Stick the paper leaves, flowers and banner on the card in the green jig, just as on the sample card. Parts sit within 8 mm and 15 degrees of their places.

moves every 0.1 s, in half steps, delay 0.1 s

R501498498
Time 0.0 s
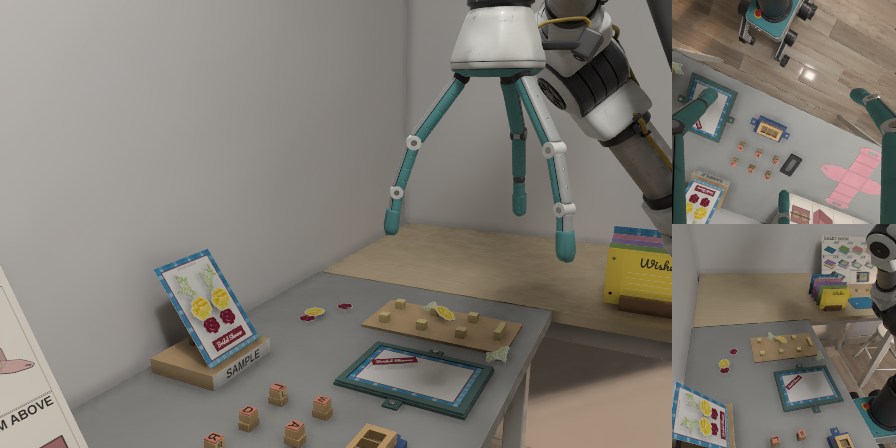C514 R540535393500600500444500417175t500404700i583548700m417548700e588497463

R500498500
R498498510499502502500
R493500529501504503500
R485502554502508505500e508500550
R478504582502512507500e513498570
R473508607501516509500e521498592
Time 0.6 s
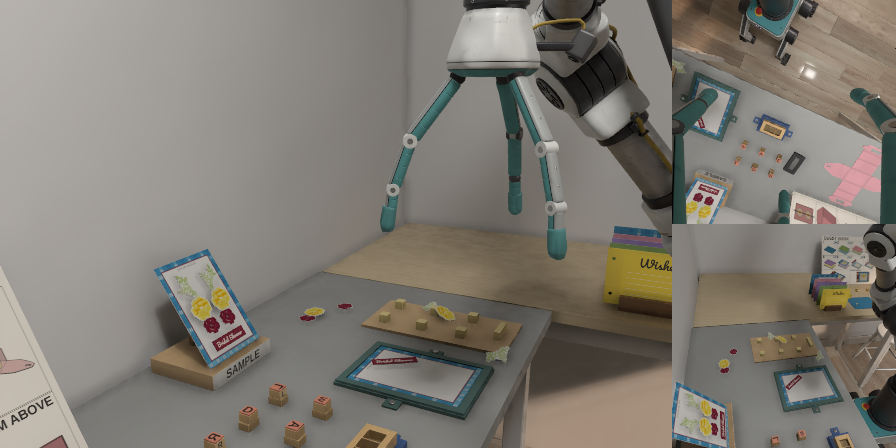C514 R539535397499600500443500418175t500404700i583548700m417548700e588497466

R471516633501518509500e527502612
R471528654503520510500e534508625
R476542674503522508500e542514637
R485556685502524505500e550524645
R494570694501526503500e558532648
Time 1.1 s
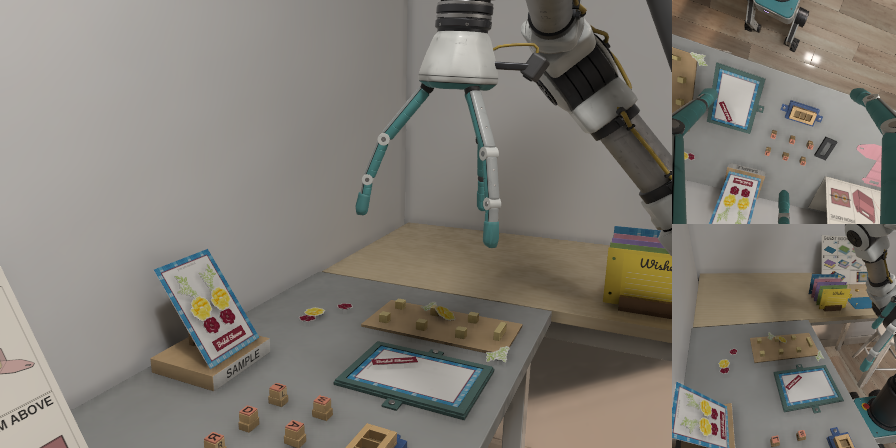C514 R533539423493600502434497425175t500404700i583548700m417548700e594497487

R508584692500526500500e567538645
R520596684501524496500e570546638
R532602670500522494500e573550626
R541604652498520493500e572552612
R547602631497518492500e571552599
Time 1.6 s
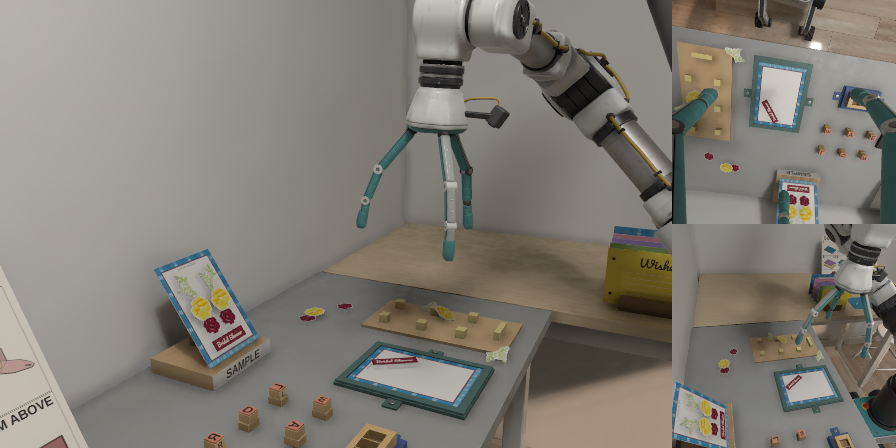C514 R534555460493600503422497437175t500404700i583548700m417548700e608504514

R550594608497516492500e564550583
R547580583497512492500e553548568
R538564560498510493500e540538550
R528542539e527528534
R516522519e514516519
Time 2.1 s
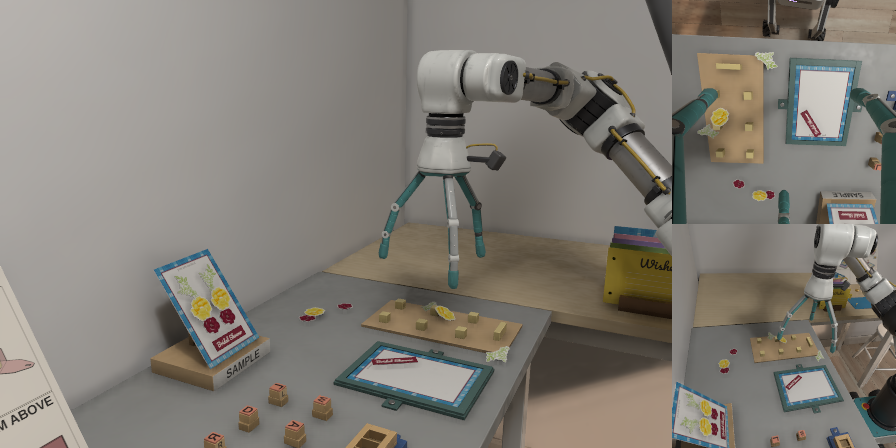C514 R543573482499600500416499446175t500404700i583548700m417548700e621513530

Re507508509
hold
hold
R501498496
R501500496498500499500
R501498496t500501500i499499500m501499500
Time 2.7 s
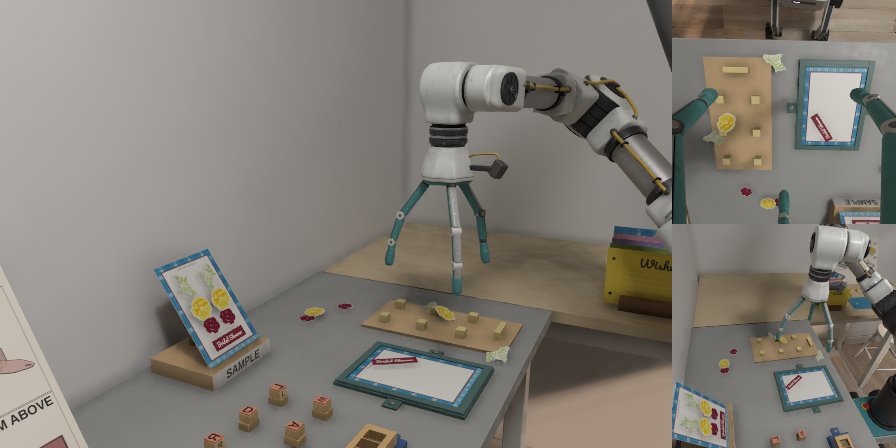C514 R545576484500600500415500447175t500404700i583548700m417548700e623514532

R504492495500494500500t500507500i494497500m506497500
R509486493503486499500t500512500i490494500m510494500
R523500485506460496500t500511500i490495500m510495500
R537522476509430493500t500511500i491495500m509495500
R551552469511404489500t500511500i491495500m509495500e484532518
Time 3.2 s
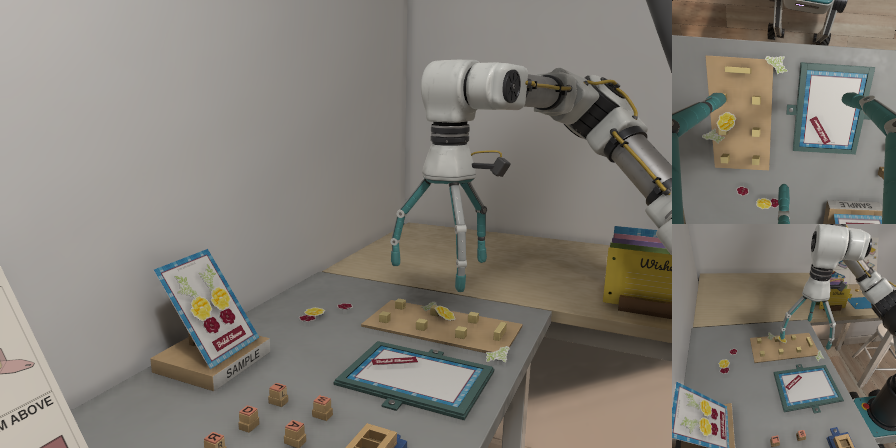C514 R547576484500600501419501441155t500416700i573542700m427542700e623514532

R560572463511388487500t500511500i491494500m509494500e479540520
R567588462511380483500t500511500i491494500m509494500e475544520
R567594462512380481500t500511500i491494500m509494500
R563594465510388480500t500511500i490495500m510495500
R555586470507402481500t500511500i490495500m510495500
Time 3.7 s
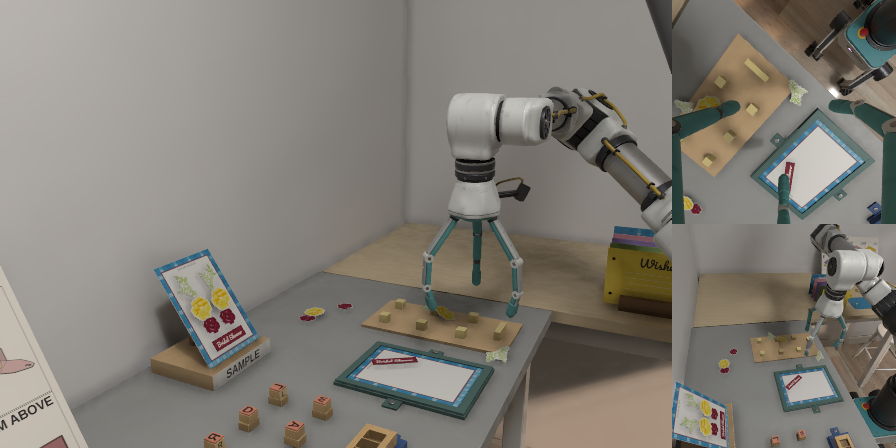C514 R558589478505599511478512403120t500435700i558533700m442533700e618521535

R543570478505426483500t500511500i490495500m510495500
R530552484503450488500t500511500i490494500m510494500e477532508
R517532490501472492500t500512500i490494500m510494500e487522506
Rt500512500i490494500m510494500e496512505
Rt500512500i490494500m510494500
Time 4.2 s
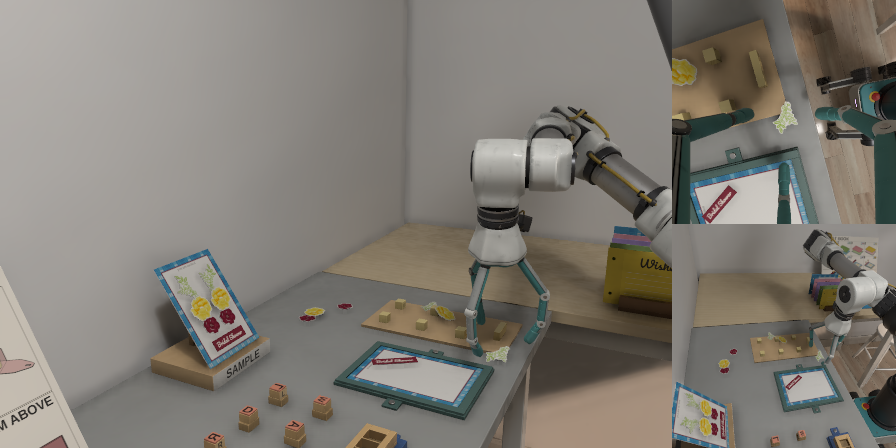C514 R566603475508598518529515405078t500456700i540523700m460523700e612528537

Rt500512500i489494500m511494500
Rt500513500i489494500m511494500
Rt500511500i489494500m511494500
Rt500506500i495497500m505497500
Ri495497500m505497500
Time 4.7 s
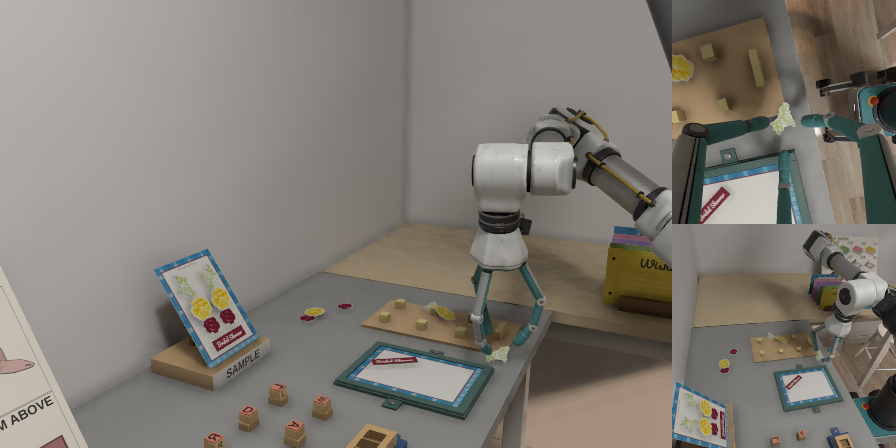C514 R566604475509598518530514406039t500476700i523514700m477514700e612528537

Rt500505498i494496498m506496498
R501496496t500501500i498499500m502498500
Rt500499500
hold
hold
hold
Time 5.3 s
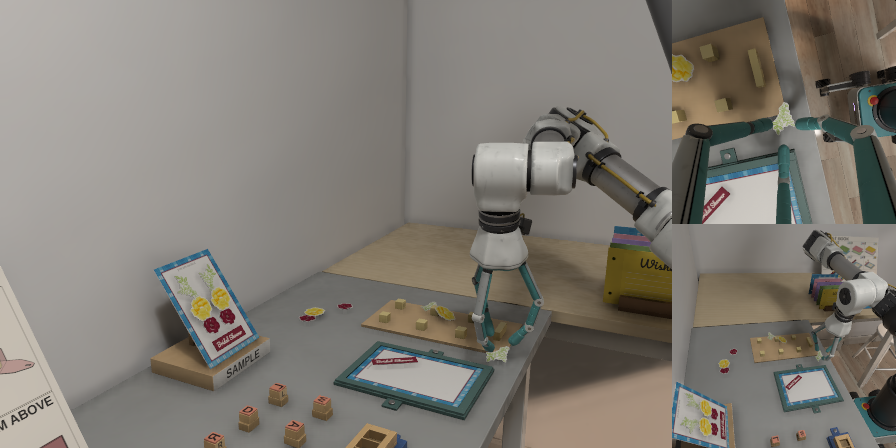C514 R567604474509598518530514406033t500477699i520512700m480511700e612528537

R500512500501490498500
R503526503500484494500
R505536504500484494500
R505536504
R504528501
R504520501
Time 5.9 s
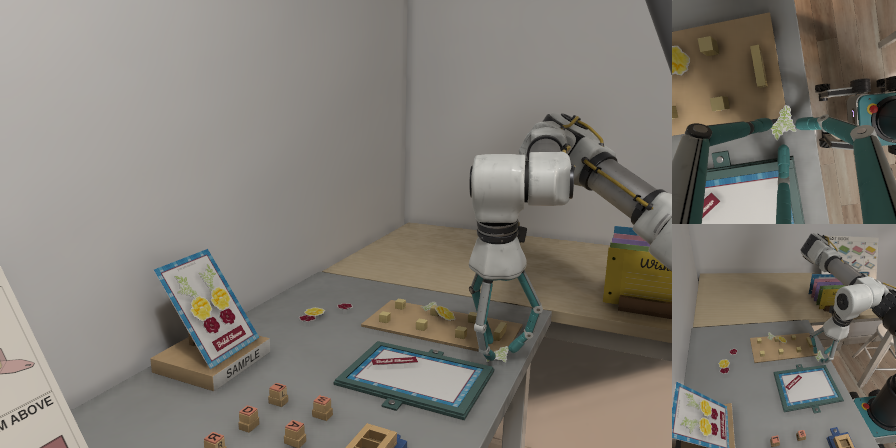C514 R567609475510598518537513408033t500477699i520512700m480511700e610532538

hold
hold
Rm499501500
hold
hold
Rt500505500i495497500m503498501
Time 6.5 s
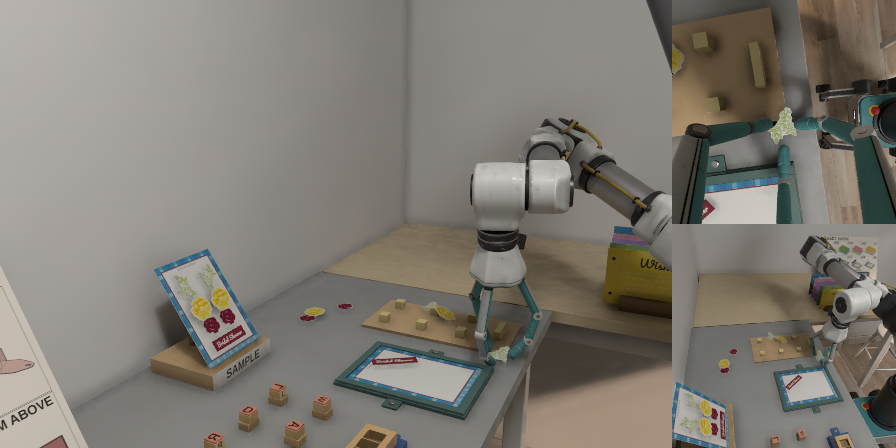C514 R567611476510598518538513408033t500477699i520512700m481511699e610533538

hold
Rt500504500i495497500m503498501
Rt500501500i498498499m501500500
Rt500505498i492495497m506497498
hold
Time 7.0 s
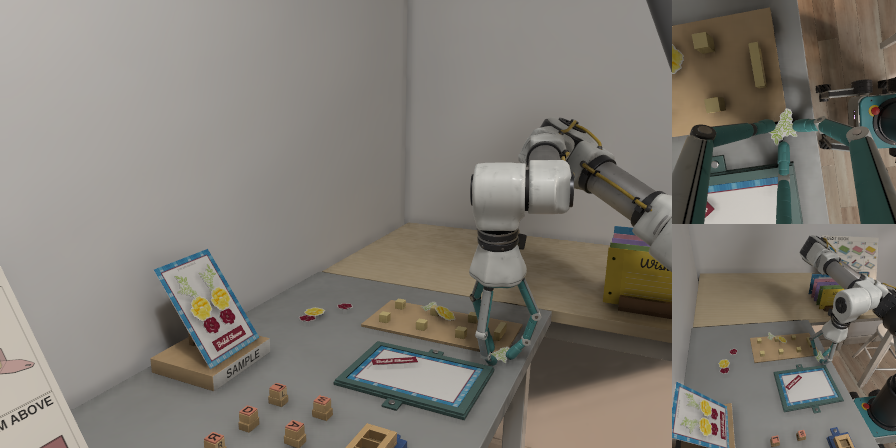C514 R567611476510598518538513408024t500481699i516510700m484509699e610533538

Rt500505499
R501498498
R495490496
R488480491499504502500
R464468483498514506500t500503499i496497499m503497499e490486487
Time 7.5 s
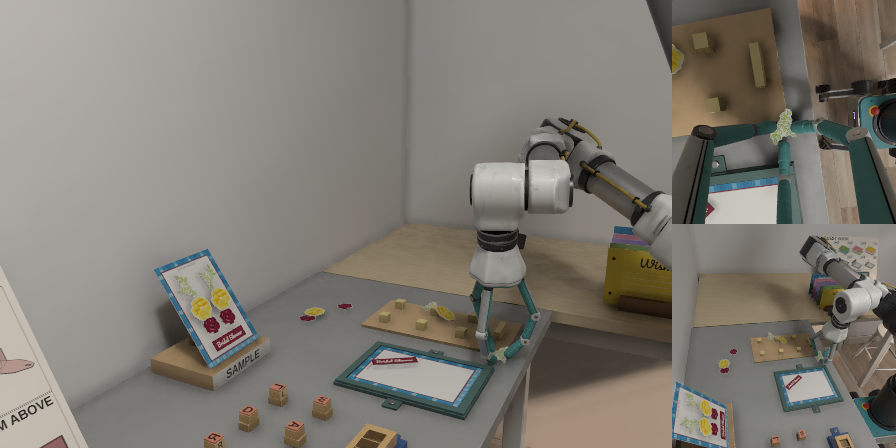C514 R567610476510598518538513408020t500483699i513508699m485509699e610533538

R427464471496530509500e471480476
R390466463492544514500e454484465
R361474456490556515500e438490456
R346480454487564516500
R341484452487568516500
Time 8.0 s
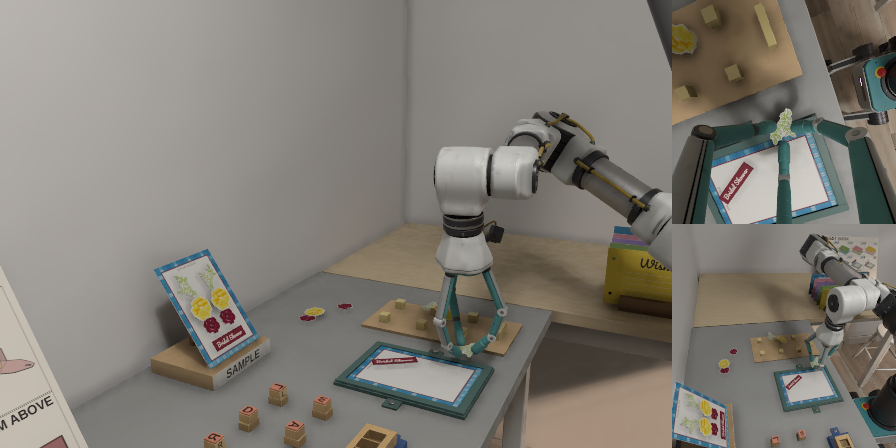C514 R546604469507599511509510401020t500483699i513508699m485509699e600529530

R348494455485566516500
R363500461486558514500m504497499e437514453
R390506469489546511500i495497498e450514463
R423508478493534508500e464512473
R454508486495520507500i496497499m504498499
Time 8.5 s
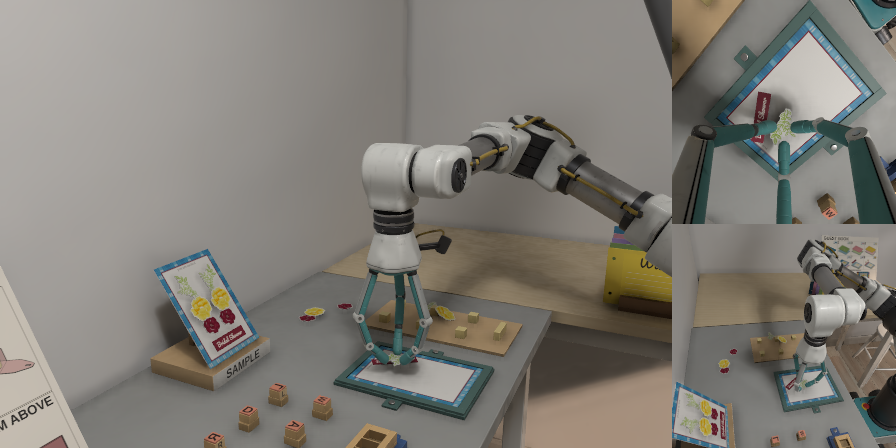C514 R522605462502600502474502404020t500483699i513508699m485509699e590531523

R478506491
hold
R497500497
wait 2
R500506496500498500500
R500514496500494500500
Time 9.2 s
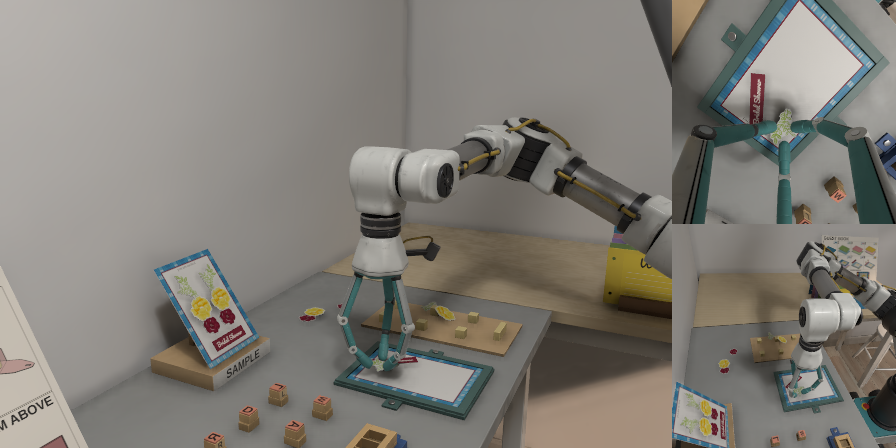C514 R517606461500600500468500405020t500483699i514508699m485509699e587532521

R500518496
R500516496
R501514496
R501512496
hold
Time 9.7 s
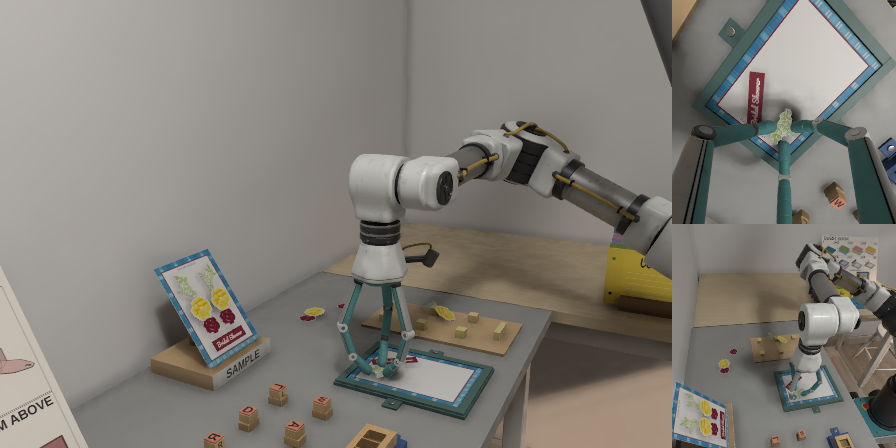C514 R517609460500600500470500405020t500483699i514508699m485509699e586534521

hold
hold
Rt500502500i497498499m502498499
Rt500498500i501500499m499500499
Rt500494500i506503500m495502500
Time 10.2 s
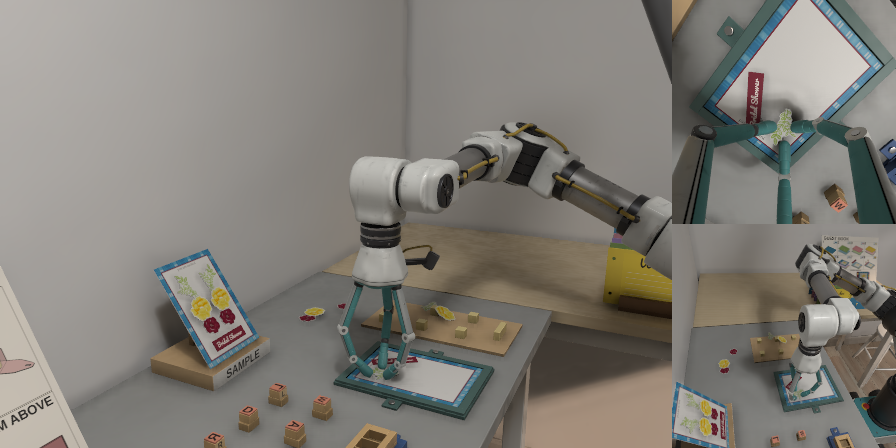C514 R517609460500600500470500405020t500483699i513508699m486509699e586534521

Rt500493501i507504501m493503501
R501502498t500492501i508504501m494503501
Rt500493502i504502501
R500500500t500493502
R501492498t500499501
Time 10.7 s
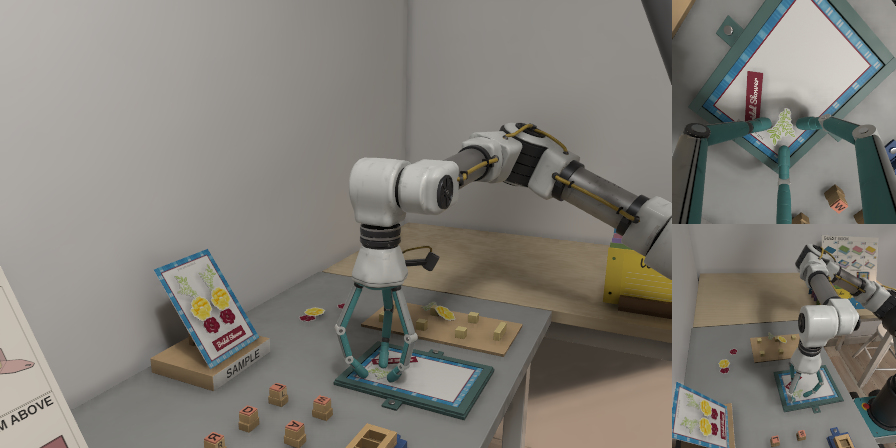C514 R517610460500600500470500405036t500475699i521512699m479512699e586534521

R501484498
R503474499500498500500
R510462508500486500500t500501499
R520452525500466500500e523492518
R532454539500450500500e535496531
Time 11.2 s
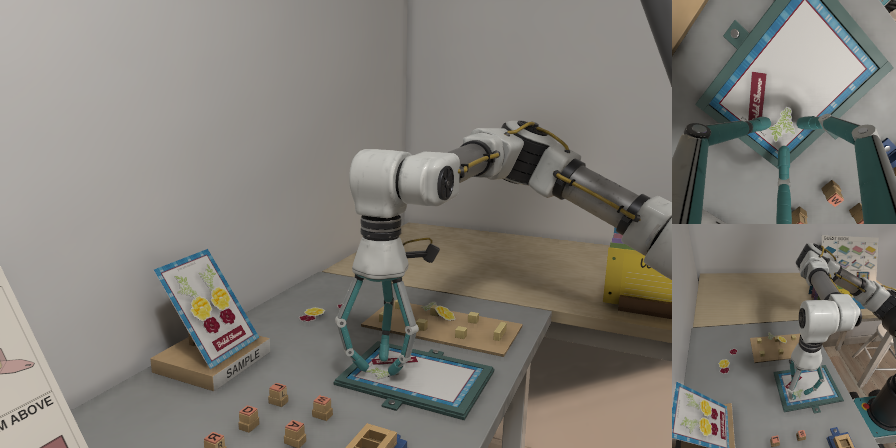C514 R518605462500600500476500403036t500475699i522512700m479512699e588533522

R538464545500442500500t500501500
R533482541502448501500
R524500531500460500500
R515506517501476498500
hold
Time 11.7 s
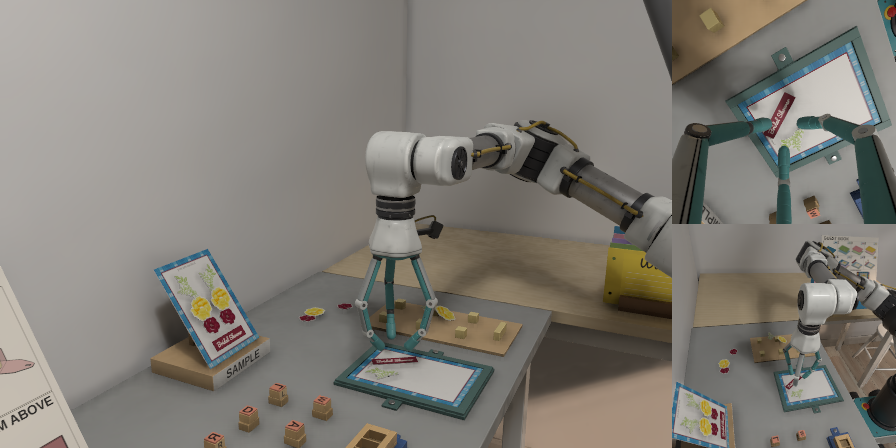C514 R524601469499600499506500400036t500476699i522512700m479512699e594534528

hold
R501500498502498501500
hold
hold
R501498498
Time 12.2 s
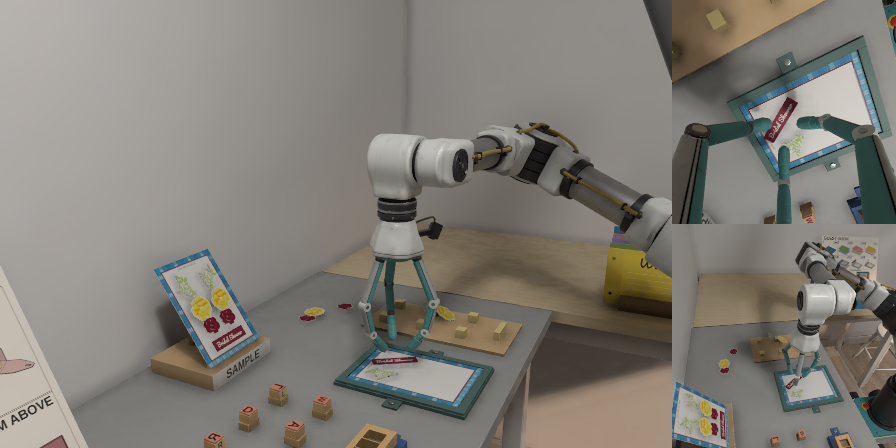C514 R524602470500600500510500400036t500476699i522512700m479512699e594535529

R501506498t500501500i497498499m502499500
R501520498t500506498i492495497m507496498
R503532499498500499500t500501500i498499500m501499500
R502538501494500500500t500504499i495497499m505497499
R500534500492500499500t500498501i503502501m497502501
R501526498e502522512
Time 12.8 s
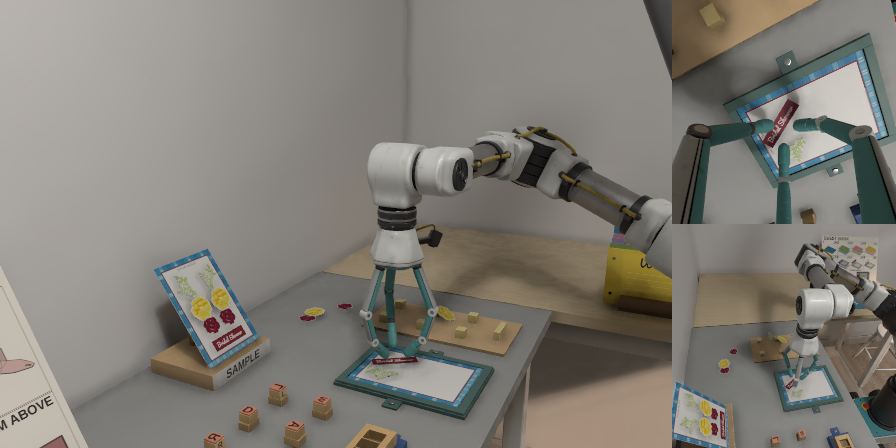C514 R524607470500600499510499400025t500480698i516509698m484509698e594538531

R501516498m497502501e500510504
hold
R501502498
hold
hold
